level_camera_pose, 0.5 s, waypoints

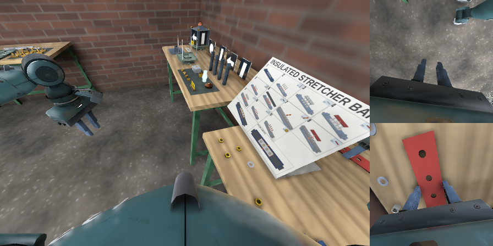R 683 444 261, 0 100 0, -94 0 -33, 55. L -329 329 291, 0 100 0, -21 0 -98, 26. Base. Head 0 46. Camera 456, 0 72 70, 100 0 0
R671611315500600500406500467055 L418582323500600500479500402026 B500500500 E500500

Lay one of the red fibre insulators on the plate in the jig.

R671595315500600500406500466045 L418582309499600500479499402026
